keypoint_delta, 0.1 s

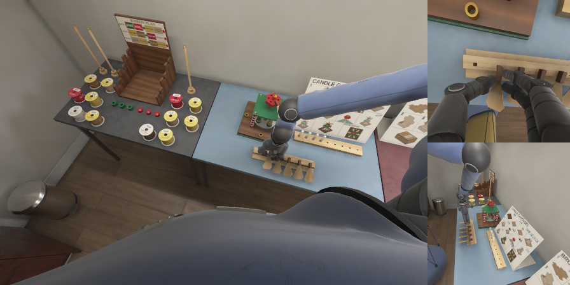R 293 868 401, 9 99 9, 97 -7 -24, 10, tips 0 -16 175, 15 16 177, -15 17 178. Base. Camera 931, 0 88 48, 100 0 0

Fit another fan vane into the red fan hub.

R500477503510499502488501500t500505499i500497499m500496499 B500500500
